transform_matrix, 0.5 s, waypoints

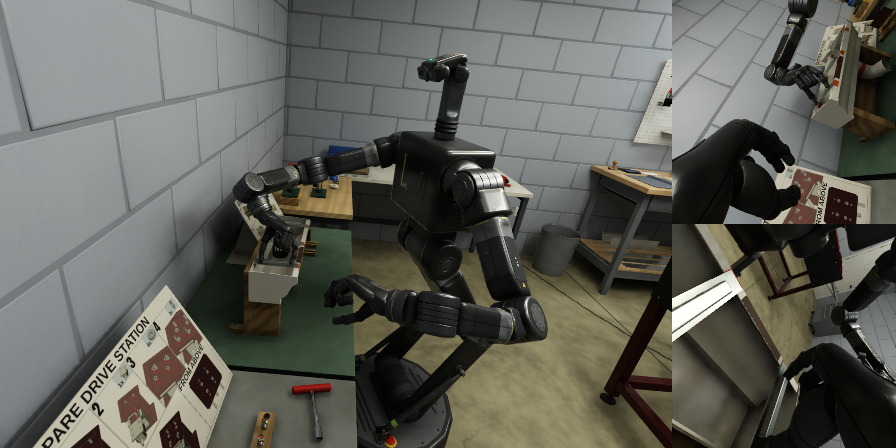R 486 53 244, 15 49 -86, -95 31 1, 51, tips 14 -1 124, 15 84 125, 6 45 63, -10 43 56, -22 42 51. L 418 380 300, 64 -30 -71, -15 85 -50, 22, tips 15 -28 125, 24 -65 126, 6 -65 126, -10 -40 66, -22 -39 59. Base. Camera 638 971 772, -30 -87 -40, -95 28 9
right matrix: -0.273 -0.951 0.149 0.486 -0.817 0.310 0.485 0.053 -0.508 0.011 -0.862 0.244; gripper: 0.051; thumb: 0.014 -0.001 0.124; index: 0.015 0.084 0.125; middle: 0.006 0.045 0.063; ring: -0.010 0.043 0.056; little: -0.022 0.042 0.051
left matrix: -0.752 -0.153 0.641 0.418 -0.429 0.852 -0.300 0.380 -0.501 -0.501 -0.706 0.300; gripper: 0.022; thumb: 0.015 -0.028 0.125; index: 0.024 -0.065 0.126; middle: 0.006 -0.065 0.126; ring: -0.010 -0.040 0.066; little: -0.022 -0.039 0.059
base: 0.000 0.000 0.000

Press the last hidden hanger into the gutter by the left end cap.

right matrix: -0.263 -0.953 0.149 0.487 -0.820 0.302 0.486 0.053 -0.509 0.006 -0.861 0.248; gripper: 0.036; thumb: 0.013 0.004 0.125; index: 0.016 0.079 0.125; ring: -0.010 0.044 0.055; little: -0.021 0.042 0.051
left matrix: -0.752 -0.152 0.642 0.418 -0.428 0.853 -0.300 0.379 -0.501 -0.500 -0.706 0.300; index: 0.024 -0.066 0.125; ring: -0.010 -0.040 0.065; little: -0.021 -0.039 0.059
base: 0.000 0.000 -0.001
